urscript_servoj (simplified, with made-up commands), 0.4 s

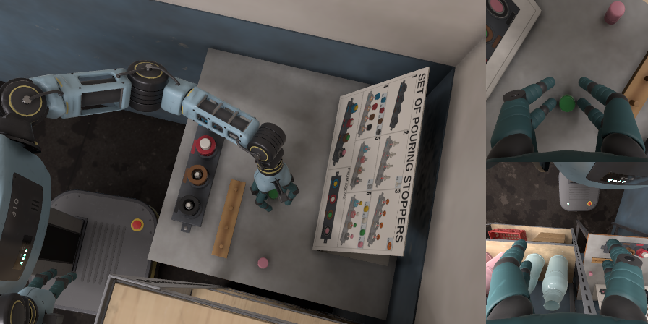R joints 107 42 -54 132 -46 113 -167, 234 -134 348, 0 0 -100, 0 100 0, 112, tips 19 -66 131, 19 66 131, -19 66 131, -19 -66 131. L joints 53 33 -47 68 -109 76 -132, 611 192 31, 20 -38 -91, -89 -46 0, 33, tips 19 24 131, 19 -25 131, -19 -25 131, -19 25 131. Torso joints 685. Base. Camera 573 -37 1295, -5 24 -97, 99 16 -1
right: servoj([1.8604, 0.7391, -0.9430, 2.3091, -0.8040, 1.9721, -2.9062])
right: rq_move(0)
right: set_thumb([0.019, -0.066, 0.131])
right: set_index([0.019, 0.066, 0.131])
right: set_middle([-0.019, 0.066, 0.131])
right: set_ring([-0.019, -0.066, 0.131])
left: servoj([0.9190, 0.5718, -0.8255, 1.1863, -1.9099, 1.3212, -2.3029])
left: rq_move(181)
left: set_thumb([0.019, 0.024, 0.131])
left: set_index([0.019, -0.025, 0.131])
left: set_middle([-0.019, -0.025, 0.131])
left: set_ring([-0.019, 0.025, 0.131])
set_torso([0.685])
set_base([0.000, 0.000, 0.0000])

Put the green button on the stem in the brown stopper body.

left: servoj([0.9171, 0.5724, -0.8259, 1.1879, -1.9099, 1.3200, -2.3023])
left: rq_move(204)
left: set_thumb([0.019, 0.018, 0.130])
left: set_index([0.019, -0.018, 0.130])
left: set_middle([-0.019, -0.019, 0.130])
left: set_ring([-0.019, 0.017, 0.130])
set_base([0.000, 0.000, 0.0002])
